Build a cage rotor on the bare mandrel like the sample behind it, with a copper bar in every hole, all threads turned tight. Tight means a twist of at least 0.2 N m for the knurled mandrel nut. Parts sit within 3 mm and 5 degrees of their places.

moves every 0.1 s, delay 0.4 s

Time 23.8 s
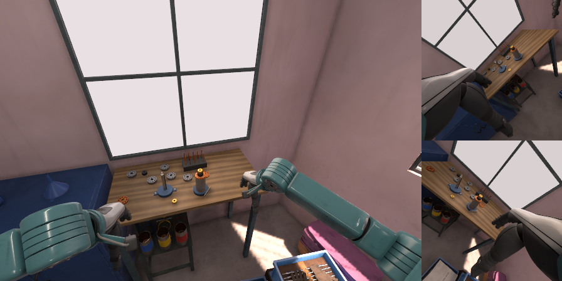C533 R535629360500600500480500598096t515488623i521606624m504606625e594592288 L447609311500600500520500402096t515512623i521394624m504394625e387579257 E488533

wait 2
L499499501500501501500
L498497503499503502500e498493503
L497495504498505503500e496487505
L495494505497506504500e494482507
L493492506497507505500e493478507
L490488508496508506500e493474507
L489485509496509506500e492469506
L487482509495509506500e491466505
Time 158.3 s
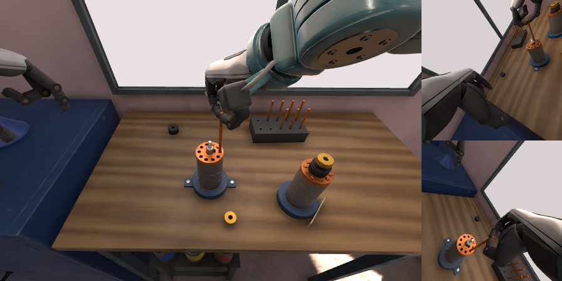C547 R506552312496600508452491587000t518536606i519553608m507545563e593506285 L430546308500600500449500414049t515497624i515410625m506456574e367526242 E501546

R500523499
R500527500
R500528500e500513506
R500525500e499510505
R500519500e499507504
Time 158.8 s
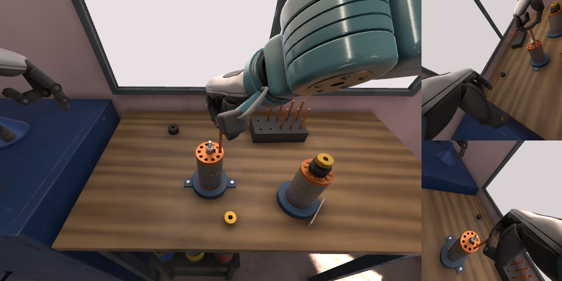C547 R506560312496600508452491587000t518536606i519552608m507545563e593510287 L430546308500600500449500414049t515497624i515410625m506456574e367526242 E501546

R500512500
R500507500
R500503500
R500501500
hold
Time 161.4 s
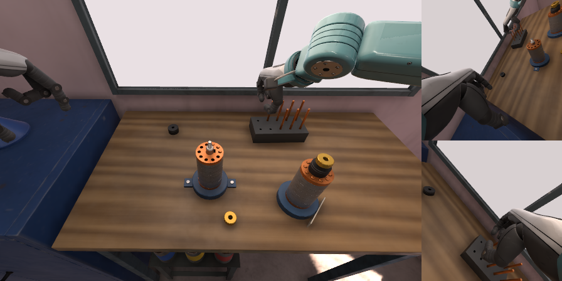C546 R540572355498600508484491598008t518530607i518564608m506544574e605522285 L430546308500600500449500414049t515497624i515410625m506456574e367526242 E501546

hold
R500500500
hold
hold
hold
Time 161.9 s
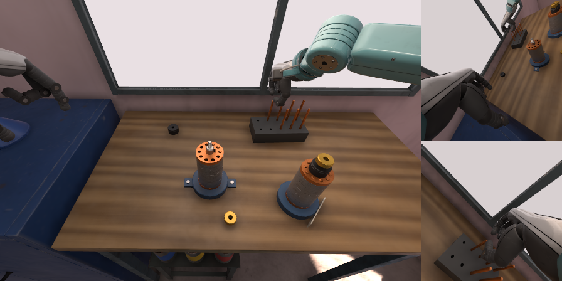C547 R546574363499600509491491599008t518530607i518564608m506544574e604523286 L430546308500600500449500414049t515497624i515410625m506456574e367526242 E501546

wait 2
R500502500
R500505500
R500510500
R500513500
R500511500
R500506500
R500503500
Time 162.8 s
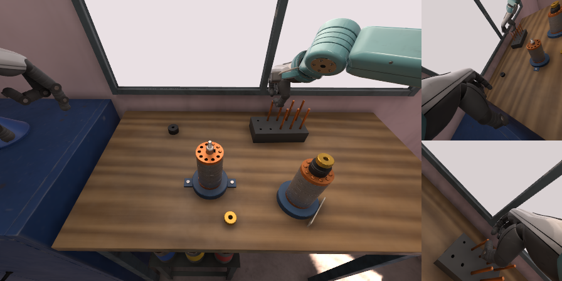C546 R546576363499600509491491599008t518530607i518564608m506544574e604525286 L430546308500600500449500414049t515497624i515410625m506456574e367526242 E501546

hold
hold
hold
Rt500505500i501495500
hold
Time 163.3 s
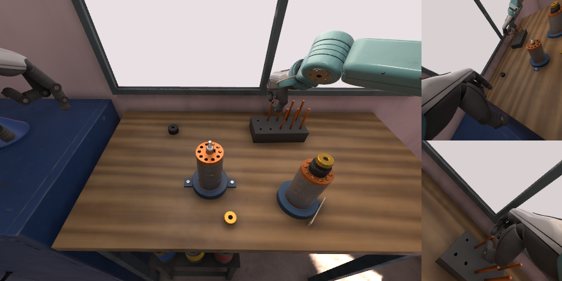C547 R546579363499600509491491599008t518530607i518564608m506544574e604526286 L430546308500600500449500414049t515497624i515410625m506456574e367526242 E501546

Ri501495500
Ri500495500
Rt500501500i500495500
Rt500501500i500495500
Rt500502500i501494500
Rt500503500i501496499
Rt500500499i500498498
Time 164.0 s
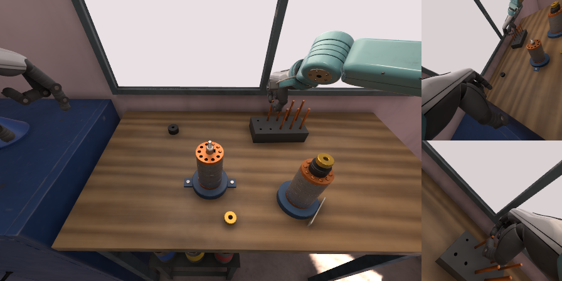C547 R546579363499600509491491599000t518535607i518557608m506544574e604526286 L430546308500600500449500414049t515497624i515410625m506456574e367526242 E501546

Rt500503497i500497497m500500497
Rt501505496i501495496
Ri501496497m500500497
R500498500t501505498i501495498m500500497
R500496500m500500497
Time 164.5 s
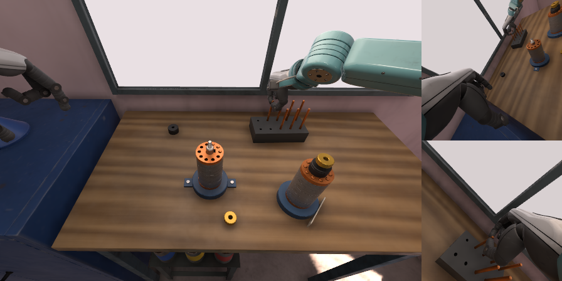C547 R546579363499600509491491599000t517536607i519553608m506544574e604526286 L430546308500600500449500414049t515497624i515410625m506456574e367526242 E501546

R500488500m500500497
R500478500m500500497
R498468497
R493460493m500500497e497478496
R484459485
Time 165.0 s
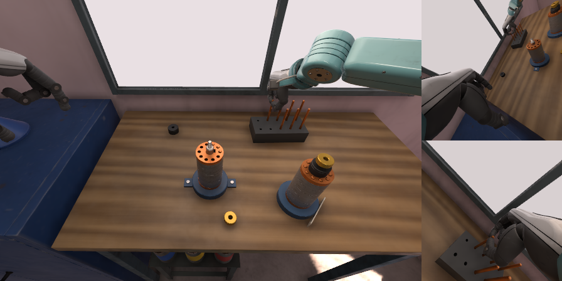C547 R546578363499600509491491599000t518536606i519553608m506544569e604525286 L430546308500600500449500414049t515497624i515410625m506456574e367526242 E501546

R472466474m500500497
R463475465
R458482460
R457485458i501495497m500501498e480479503
R456486457e476477503
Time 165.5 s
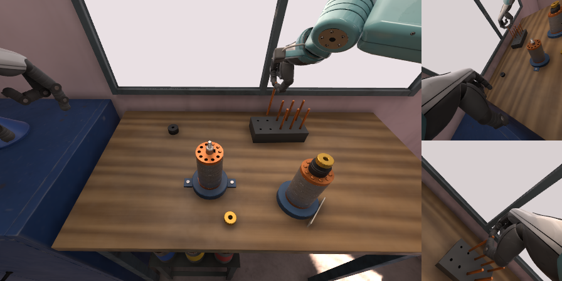C546 R541560358499600509491491599000t518536606i519553608m506544565e602516285 L430546308500600500449500414049t515497624i515410625m506456574e367526242 E501546

R455486458e471478504
R455487458e467481505
R457488460e465479502
R461490462e465480500
R468494469499500499500e469487501
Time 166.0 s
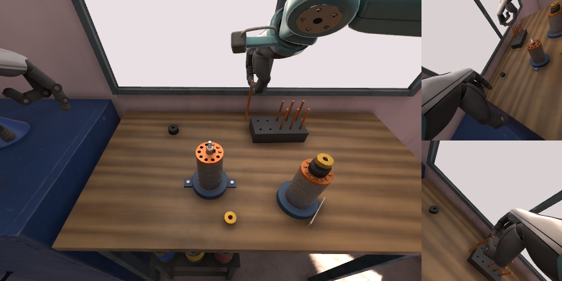C546 R519551337499600510491490599000t518536606i519553608m506545562e590505286 L430546308500600500449500414049t515497624i515410625m506456574e367526242 E501546

R477500478e477494502
R487504488e487497501
R495505495
R499504498
R500503500
